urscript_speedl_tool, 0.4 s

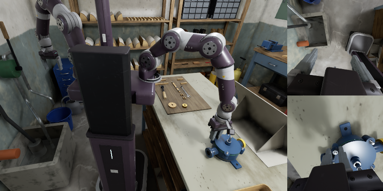R 393 635 549, 0 100 0, 98 0 20, 21. L -626 453 995, 0 100 0, 100 0 -8, 94. Base. Camera 716, 1 56 83, 100 -2 0

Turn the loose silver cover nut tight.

speedl(in_tool([-0.002, 0.000, 0.002, 0.00, -0.01, 1.87]), a=5) # right
rq_move(255) # right
speedl(in_tool([0.000, 0.000, 0.000, 0.00, 0.00, 0.00]), a=5) # left
rq_move(0) # left
set_base([0.000, 0.000, 0.000])
